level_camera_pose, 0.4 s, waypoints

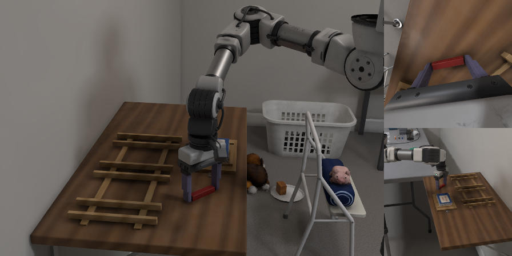R 31 590 998, 0 100 -1, -77 0 -64, 79. Base. Camera 604, 1 39 92, 100 -1 0
R508647499500600499423500436079 B500500500

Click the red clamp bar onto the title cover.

R508645499500600499423500436056
